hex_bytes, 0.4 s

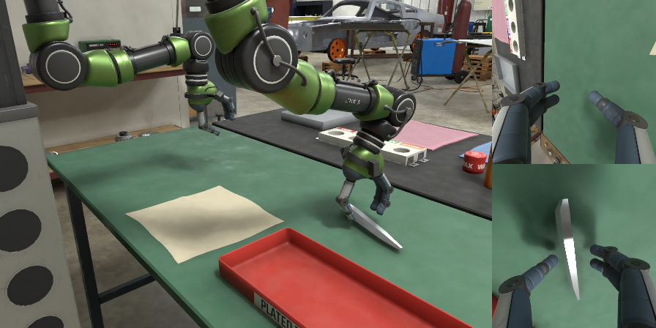R 253 411 795, 13 99 4, 93 -13 34, 48, tips 0 -33 146, 12 32 146, -12 32 146. L -76 295 1142, 44 81 39, -59 59 -55, 43, tips 0 31 146, 12 -29 146, -12 -29 146. Base. Camera 450, -1 35 94, 100 2 0

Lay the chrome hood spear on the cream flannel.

80087388A81A8067F59F8800800800800800800800800800800800800800800800A80800800800800800800800800800800800800
